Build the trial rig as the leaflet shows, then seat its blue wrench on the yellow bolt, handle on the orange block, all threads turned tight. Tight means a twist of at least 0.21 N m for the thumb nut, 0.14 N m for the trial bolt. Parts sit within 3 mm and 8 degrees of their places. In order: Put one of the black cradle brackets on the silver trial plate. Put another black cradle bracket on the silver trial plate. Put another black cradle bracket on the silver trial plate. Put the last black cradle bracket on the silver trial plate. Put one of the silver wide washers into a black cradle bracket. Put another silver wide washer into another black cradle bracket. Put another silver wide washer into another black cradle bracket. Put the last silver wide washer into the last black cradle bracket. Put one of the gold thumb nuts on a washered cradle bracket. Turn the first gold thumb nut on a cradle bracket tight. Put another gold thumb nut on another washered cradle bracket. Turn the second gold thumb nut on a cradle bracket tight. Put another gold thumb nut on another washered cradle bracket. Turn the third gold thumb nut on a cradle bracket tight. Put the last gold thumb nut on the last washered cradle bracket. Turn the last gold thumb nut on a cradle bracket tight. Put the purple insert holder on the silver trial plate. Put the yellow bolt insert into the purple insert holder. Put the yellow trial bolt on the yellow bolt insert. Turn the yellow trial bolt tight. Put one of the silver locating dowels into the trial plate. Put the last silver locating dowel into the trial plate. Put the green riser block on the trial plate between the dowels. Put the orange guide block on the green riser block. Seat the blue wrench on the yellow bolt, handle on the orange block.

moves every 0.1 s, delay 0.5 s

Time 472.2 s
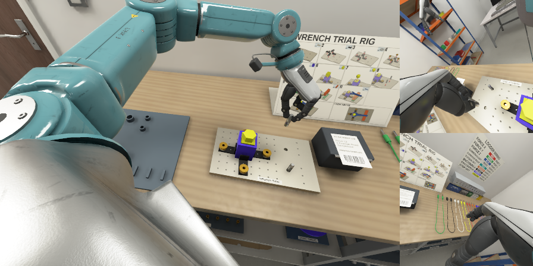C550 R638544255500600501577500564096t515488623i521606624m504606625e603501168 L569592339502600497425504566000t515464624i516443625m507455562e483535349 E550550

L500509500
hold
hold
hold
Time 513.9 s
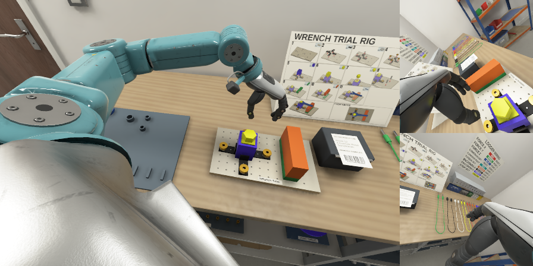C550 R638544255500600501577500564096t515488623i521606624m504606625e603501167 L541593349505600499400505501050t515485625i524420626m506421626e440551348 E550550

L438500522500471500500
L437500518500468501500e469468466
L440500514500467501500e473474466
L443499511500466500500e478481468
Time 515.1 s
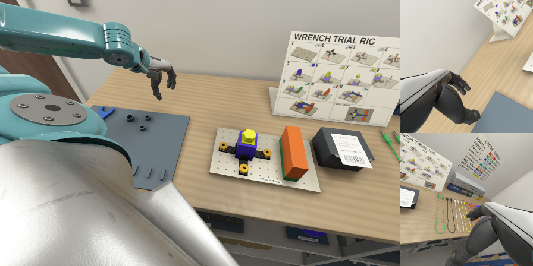C550 R638544255500600501577500564096t515488623i521606624m504606625e603501167 L467593375502600504465504407050t515485625i524420626m506421626e398520313 E550550

L458500496500465500500e498503496
L459500496500465500500
L460500496500466501500
L460500495499466501500
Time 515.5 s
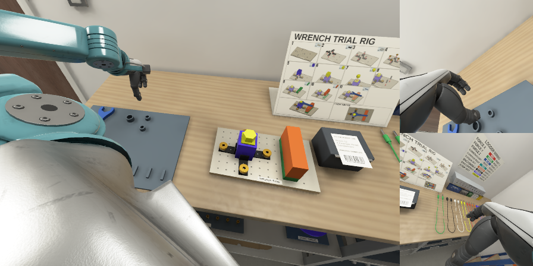C550 R638544255500600501577500564096t515488623i521606624m504606625e603501167 L447593375500600504515504401050t515485625i524420626m506421626e396518307 E550550

L460501495499465500500
L461505495500465500500
L463518495500467501500
L466531495499470501500
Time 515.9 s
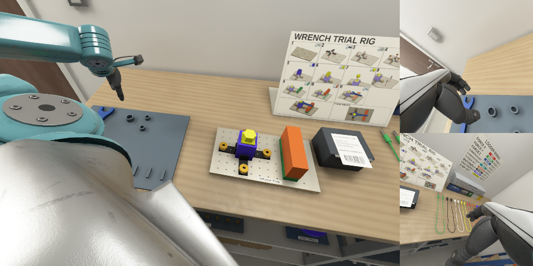C550 R638544255500600501577500564096t515488623i521606624m504606625e603501167 L429592374498600504562504422050t515485625i524420626m506421626e395518306 E550550

L477543497499481501500
L490548499500491500500e507517520
L498539500e506515516
L500526500
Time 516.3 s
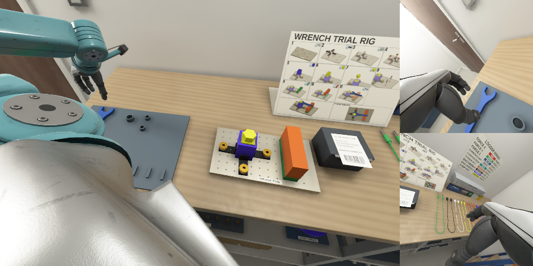C550 R638544255500600501577500564096t515488623i521606624m504606625e603501167 L412594371497600502592504462050t515485625i524420626m506421626e396520308 E550550

L500513499
hold
hold
hold
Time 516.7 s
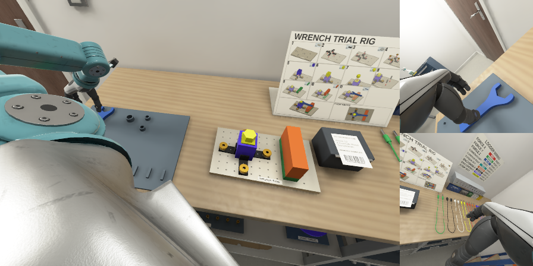C550 R638544255500600501577500564096t515488623i521606624m504606625e603501167 L404612370496600500599504486050t515485625i524420626m506421626e398526316 E550550

L500508499500501500500t500497500i500503500m500503500
L500515499t500495500i500505500m500506500
L501516499i500505500
L501513499t500495500i500506500m500505500
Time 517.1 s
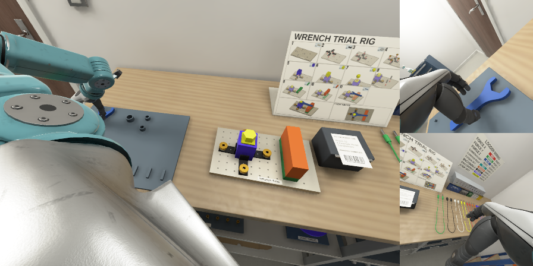C550 R638544255500600501577500564096t515488623i521606624m504606625e603501167 L404617370496600500599504486050t515485625i524420626m506421626e399527317 E550550

L500507499t500499500i500502500m500501500
L500503500t500493499i500505499m500504499
Lt500498500i500501500m500501500
Lt500495499i500504499m500503499
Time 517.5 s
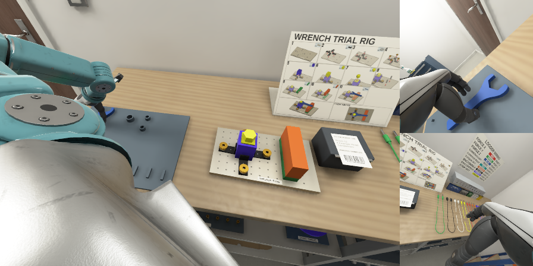C550 R638544255500600501577500564096t515488623i521606624m504606625e603501167 L404622370496600500599504485042t515482625i524424626m506426626e400528319 E550550

Lt500501500i500499500m500499500
hold
Lt500499500i500502500m500502500
Lt500493500i500509500m500509500
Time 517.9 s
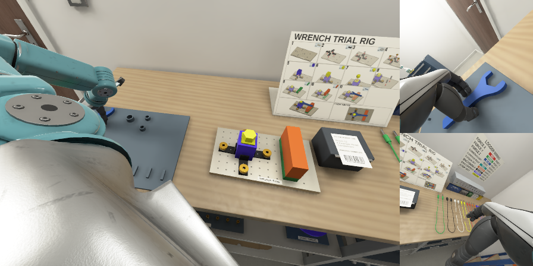C550 R638544255500600501577500564096t515488623i521606624m504606625e603501167 L404624369496600500599504485033t515477624i524429625m506429625e401529320 E550550

Lt500489500i500511500m500512500
Lt500495500i500505500m500504500
Lt500493499i500503499m500502499
L500500500t501482494i499508497m499507496
Lt503471488i498514495m499513494
Lt503471488i498514495m499513494
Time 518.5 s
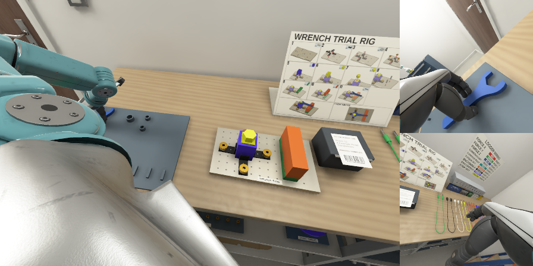C550 R638544255500600501577500564096t515488623i521606624m504606625e603501167 L404624369496600500599504485024t515473624i524434625m506434625e401529320 E550550

Lt503471488i497516494m499515493
hold
hold
L500488500
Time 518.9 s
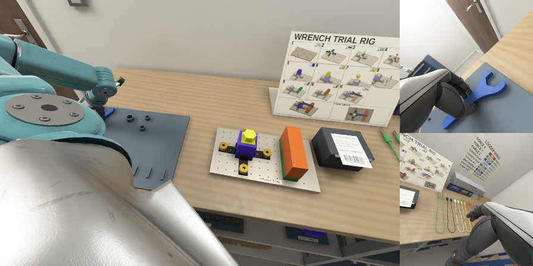C550 R638544255500600501577500564096t515488623i521606624m504606625e603501167 L404624369496600500599504485017t515469624i524437625m506437625e401529320 E550550

L500474500
L500458500
L502448500500501500500e489486477
L514444502500503500500e492489482
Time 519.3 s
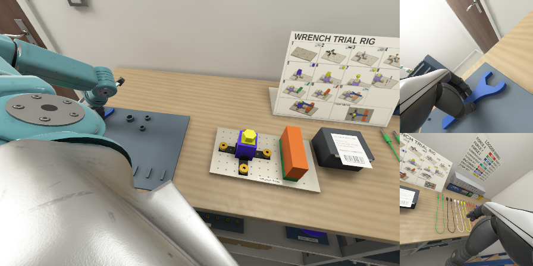C550 R638544255500600501577500564096t515488623i521606624m504606625e603501167 L404624369496600500599504485016t515468624i523437625m505437625e401529320 E550550

L528448505500505500500e498494494
L546466508500509500500e506503511
L560485510500512500500
L566496510499515501500
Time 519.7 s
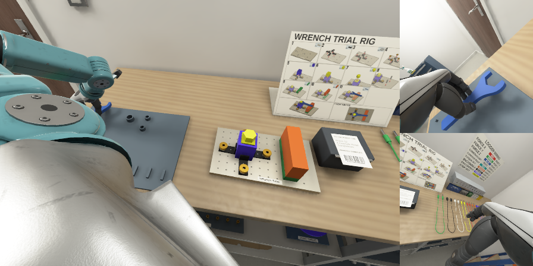C550 R638544255500600501577500564096t515488623i521606624m504606625e603501167 L404611370496600500599504485016t515468624i523437625m505438625e397523313 E550550

L567499509499518500500
L567501506500521500500
L567501504500523500500
L567501502500527499500
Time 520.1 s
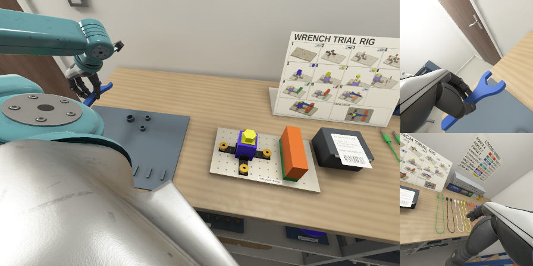C550 R638544255500600501577500564096t515488623i521606624m504606625e603501168 L419593372496600502597504475016t515468624i523437625m505438624e399524316 E550550

L565500500500531499500
L560500497500533500500
L556500494500534500500
L550500493500535499500
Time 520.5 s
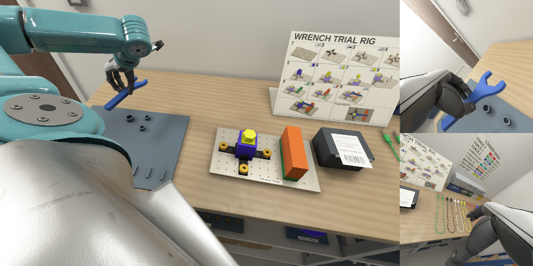C550 R638543255500600501577500564096t515488623i521606624m504606625e603501167 L447592375495600502586505449016t515468624i523437625m505438624e409532330 E550550

L546500492500535499500
L541500491500535499500
L538500489500535499500
L535500489499534500500
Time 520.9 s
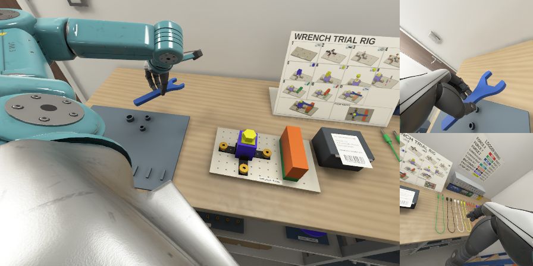C550 R638543255500600501577500564096t515488623i521606624m504606625e603501167 L474592375497600504555505417016t515468624i523437625m505438624e419539339 E550550

L533500488499534500500
L531500488500535499500
L530500488500535499500
L529500488499535499500
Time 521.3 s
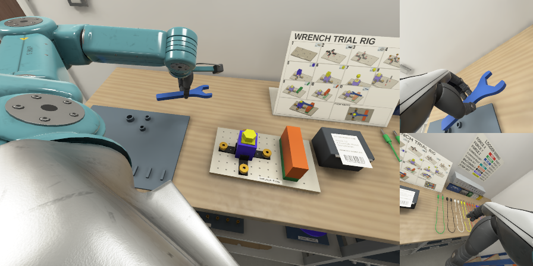C550 R638544255500600501577500564096t515488623i521606624m504606625e603501167 L493592371499600505506505400016t515468624i523437625m505438624e422541340 E550550

L528501487499535500500
L527501487500534500500t502471487m501514494
L526500487500534499500e509501505
L525499486499535499500
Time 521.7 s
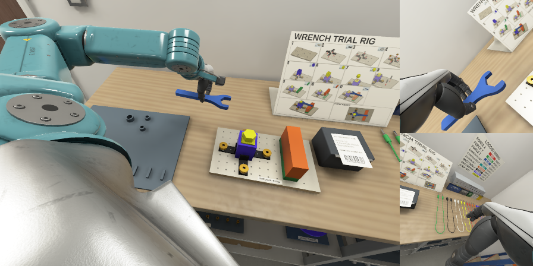C550 R638544255500600501577500564096t515488623i521606624m504606625e603501167 L507592366501600504456505410016t515468624i523437625m505438624e422542341 E550550

L524499486499535499500
L523501486500535500500
L523500486500535500500
L523500486500535500500
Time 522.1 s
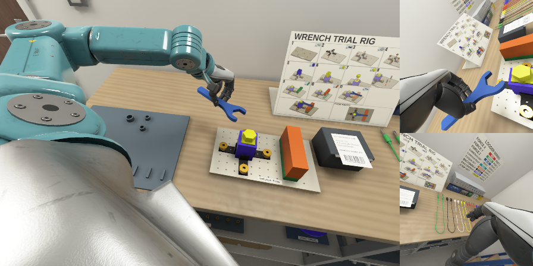C550 R638544255500600501577500564096t515488623i521606624m504606625e603501167 L520592360503600503418504443016t515468624i523437625m506437625e425543343 E550550

L523500486500535500500
L523500485500535500500
L522500485500535499500
L522500485500535499500
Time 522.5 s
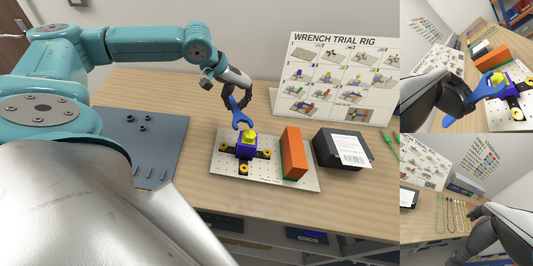C550 R638544255500600501577500564096t515488623i521606624m504606625e603501167 L530592354504600501400504491016t515468624i523437625m507437625e434547346 E550550

L521500485500535500500e548504504
L521499484500534500500
L521500484500534500500
L521500485501535500500
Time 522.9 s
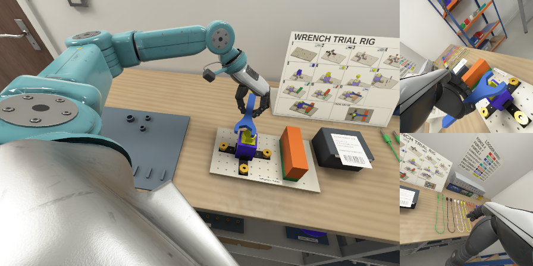C550 R638544255500600501577500564096t515488623i521606624m504606625e603501167 L540592347504600498409504541016t515468624i523437625m507437625e449552350 E550550

L521500485501535500500
L521500484500534500500
L521501484500534500500
L519507486501531500500
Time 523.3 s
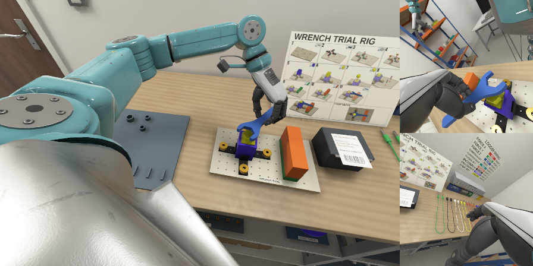C550 R638544255500600501577500564096t515488623i521606624m504606625e603501167 L549592341503600496441505580016t515468624i523437625m507437625e470554350 E550550

L516513488501526500500
L509518493501516500500t504472488
L503519497
L500513500500501500500
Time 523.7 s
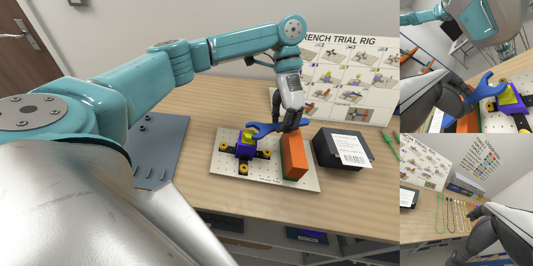C550 R638544255500600501577500564096t515488623i521606624m504606625e603501167 L558592334501600495488505599016t515468624i523437625m507437625e494553344 E550550

hold
hold
L500500500501500500500
hold
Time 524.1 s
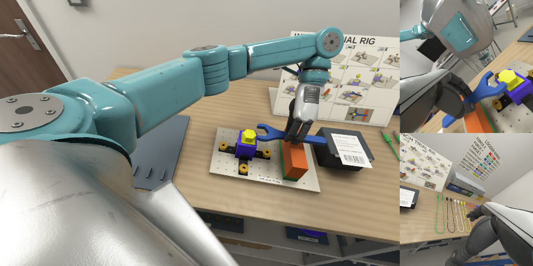C550 R638544255500600501577500564096t515488623i521606624m504606625e603501168 L563598330499600496520505598016t515468624i523437625m507437625e505553337 E550550

L500500500
hold
hold
L497503500
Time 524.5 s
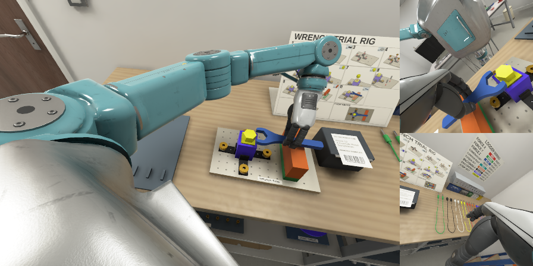C550 R638544255500600501577500564096t515488623i521606624m504606625e603501167 L563600330499600495520505598016t515468624i523437625m507437625e505554336 E550550

L494506501501501499500
L491505502e488501508
L491502502
hold
L498500500
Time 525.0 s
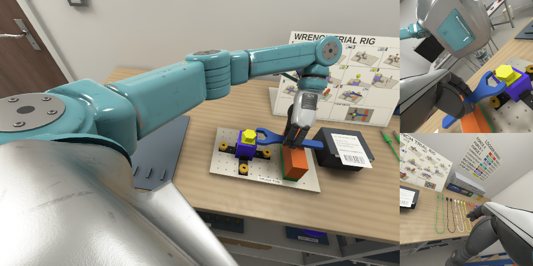C550 R638544255500600501577500564096t515488623i521606624m504606625e603501167 L563601330499600496520504598016t515468624i523437625m507437625e505554337 E550550

hold
hold
hold
L498500501
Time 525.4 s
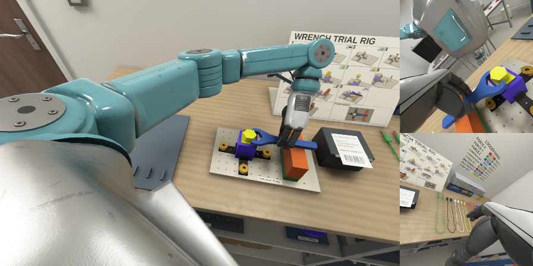C550 R638543255500600501577500564096t515488623i521606624m504606625e603501167 L560602331500600497521503598016t515468624i523437625m507437625e501554339 E550550

L495500501
L493500502
L494500502
L495500501500499500500
L497500501
L498501501500499500500
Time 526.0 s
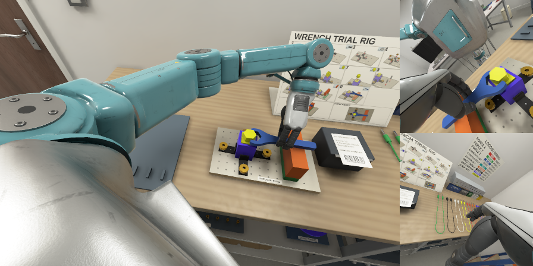C550 R638543255500600501577500564096t515488623i521606624m504606625e603501167 L559602331500600497521503598016t515468624i523437625m507437625e500555340 E550550

L499503501
hold
hold
hold
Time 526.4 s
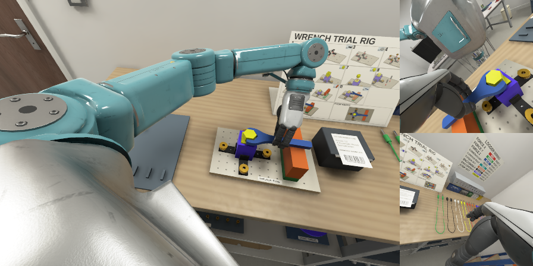C550 R638543255500600501577500564096t515488623i521606624m504606625e603501167 L556602331500600497520503598016t515468624i523437625m507437625e497555341 E550550

Lt502485495i500508498m499508497
Lt499500500i500501500m500501500
Lt500501500i500499500m500499500
Lt500501500i499498500m500498500
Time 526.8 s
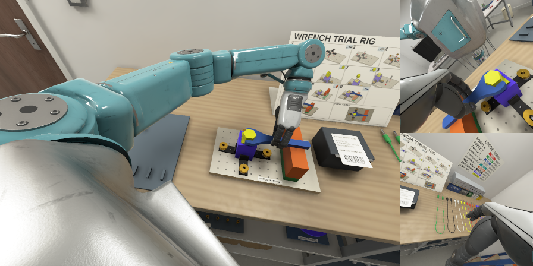C550 R638543255500600501577500564096t515488623i521606624m504606625e603501167 L556603332500600497520503598016t515468624i523437625m507437625e497556341 E550550

Lt500501500i499498500m500498500
Lt500502500i500497500m500497500
Lt500507500i500493500m500494500
Li501495500
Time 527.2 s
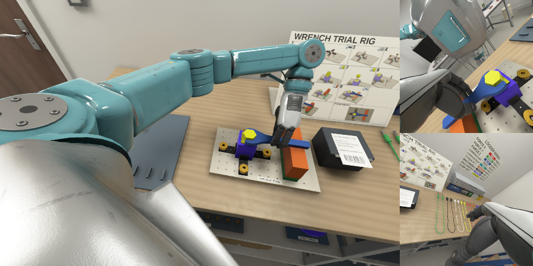C550 R638543255500600501577500564096t515488623i521606624m504606625e603501167 L556603332500600497520503598019t515471624i524436625m507436625e497556341 E550550

Lm499496500
hold
hold
L500499500
Li500499500
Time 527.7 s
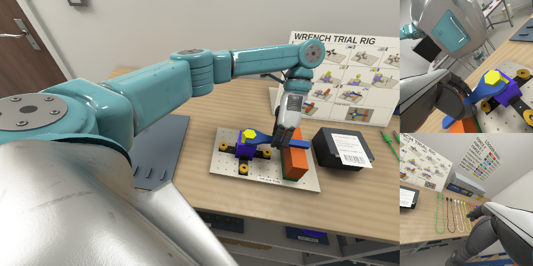C550 R638543255500600501577500564096t515488623i521606624m504606625e603501167 L556603332500600497520503598031t515476624i523430625m507430625e497556341 E550550

L500498500
L500496500
L500492500
L500484500
L500473500
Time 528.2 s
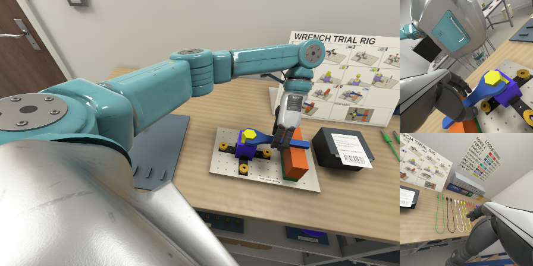C550 R638543255500600501577500564096t515488623i521606624m504606625e603501167 L556602332500600497520503598034t515478624i524429625m506429625e497556341 E550550

L500463500
L500455500e501471504
L500457500e501469503
L500467500e501473502
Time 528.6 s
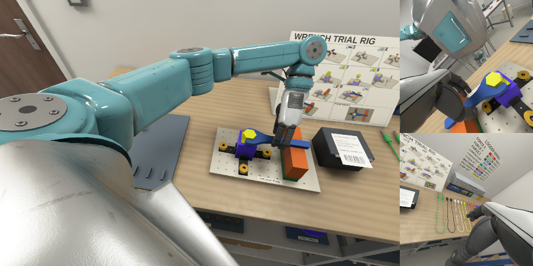C550 R638543255500600501577500564096t515488623i521606624m504606625e603501167 L556599332500600497520503598034t515478624i524428625m506429625e497554342 E550550

L500482500e501483501
L500492500e500493500
L500498500
hold
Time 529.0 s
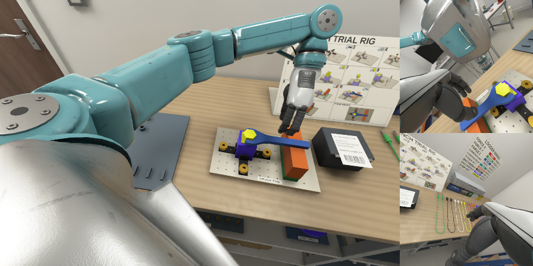C550 R638544255500600501577500564096t515488623i521606624m504606625e603501167 L556582332500600497520502598034t515478624i524428625m506429625e497544343 E550550

hold
hold
hold
hold
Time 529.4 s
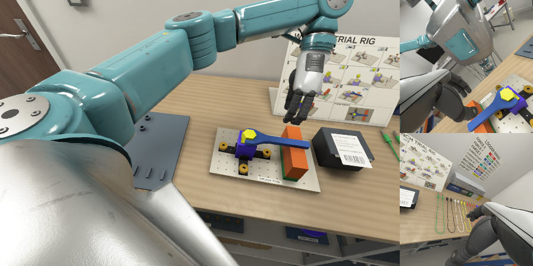C550 R638544255500600501577500564096t515488623i521606624m504606625e603501167 L556577332500600497520503598034t515478624i524428625m506429625e497540343 E550550

hold
hold
hold
hold
